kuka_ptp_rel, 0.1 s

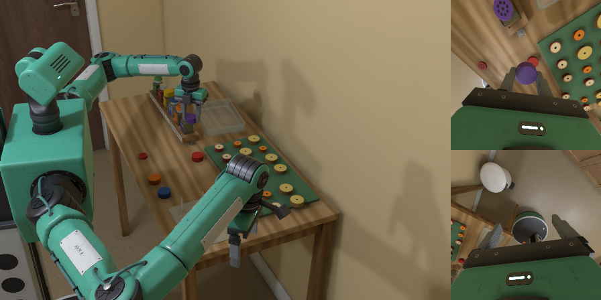R joints 115 69 -94 108 -75 105 -106, 502 -401 285, 0 0 -100, -56 -83 0, 110. L joints 78 73 -68 112 91 -101 98, 501 419 167, -1 0 -100, 86 -51 0, 44. Torso joints 563. Base. Camera 263 -1279 1154, 18 81 -55, 98 -21 1

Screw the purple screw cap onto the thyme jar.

L: PTP_REL {A1 -0.20, A2 1.38, A3 0.37, A4 -1.27, A5 -0.01, A6 -0.30, A7 8.32}
L: GRIP(31.3)
